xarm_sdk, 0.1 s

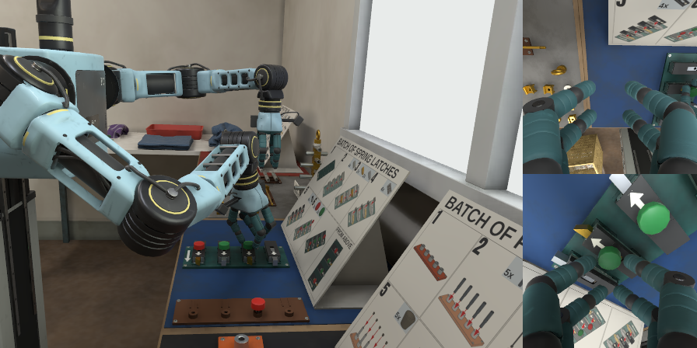R 459 -2 54, 18 16 -97, -67 75 -1, 28, tips 18 -22 131, 19 22 132, -19 11 127, -19 -10 127. L 506 197 189, 0 -1 -100, 0 -100 1, 30, tips 19 23 131, 19 -23 131, -19 -23 131, -19 23 131. Base. Camera 371 -888 419, 11 97 -24, 99 -10 4
right.set_servo_cartesian([459.0, -1.5, 53.7, -179.7, 13.9, -138.2])
right.set_gripper_position(214)
right.move_thumb(18.4, -22.0, 130.8)
right.move_index(18.6, 22.3, 131.5)
right.move_middle(-18.6, 11.4, 127.4)
right.move_ring(-18.6, -10.2, 127.4)
left.set_servo_cartesian([506.5, 197.1, 189.2, 179.6, -0.1, 0.2])
left.set_gripper_position(226)
left.move_thumb(18.5, 23.0, 131.0)
left.move_index(18.6, -22.8, 130.9)
left.move_middle(-18.6, -23.1, 131.1)
left.move_ring(-18.6, 22.9, 130.8)
base.move(0.0, 0.0, 0.0)

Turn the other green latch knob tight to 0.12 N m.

right.set_servo_cartesian([450.3, 3.5, 57.0, -179.8, 13.8, -101.3])
right.set_gripper_position(213)
right.move_thumb(18.6, -21.9, 130.7)
right.move_index(18.6, 22.3, 131.4)
right.move_middle(-18.6, 19.6, 130.5)
right.move_ring(-18.6, -19.8, 130.5)
left.set_servo_cartesian([506.5, 197.1, 189.2, 179.7, -0.1, 0.2])
left.set_gripper_position(227)
left.move_thumb(18.5, 23.8, 131.3)
left.move_index(18.6, -22.9, 130.8)
left.move_middle(-18.6, -23.5, 131.2)
base.move(-0.1, 0.0, 0.0)
